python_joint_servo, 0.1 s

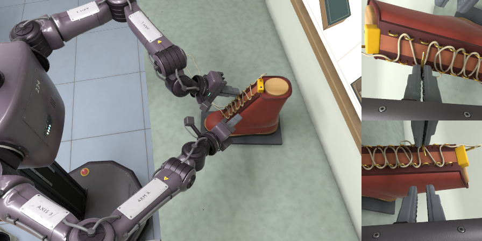R joints 94 34 -118 89 9 -8 24, 682 19 214, 66 69 -29, 42 -2 91, 12. L joints 90 31 -93 93 -59 -54 60, 688 119 221, 84 14 -52, -50 -14 -85, 3. Torso joints 712. Base. Camera 565 -500 1103, -5 51 -86, 100 -3 -8
right.servo_j([1.642, 0.595, -2.060, 1.562, 0.149, -0.134, 0.424])
right.gripper.move(0.012)
left.servo_j([1.577, 0.538, -1.626, 1.616, -1.034, -0.948, 1.053])
left.gripper.move(0.003)
torso.move(0.712)
base.move(0.000, 0.000, 0.000)

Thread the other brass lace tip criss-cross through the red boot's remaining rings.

right.servo_j([1.638, 0.605, -2.045, 1.530, 0.130, -0.041, 0.472])
left.servo_j([1.549, 0.470, -1.577, 1.545, -1.174, -1.000, 1.159])
left.gripper.move(0.000)
